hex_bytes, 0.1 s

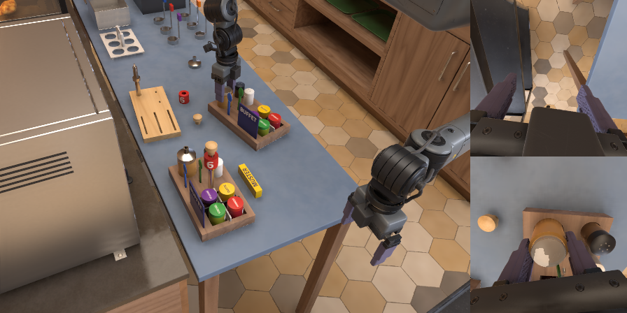R 7 771 1056, 0 100 0, 57 0 82, 51. L 299 672 440, 0 100 0, -38 0 92, 94. Base. Camera 851, 4 71 70, 100 -5 0

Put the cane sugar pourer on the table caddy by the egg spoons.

800800800800800800436800800800800800800000800800800
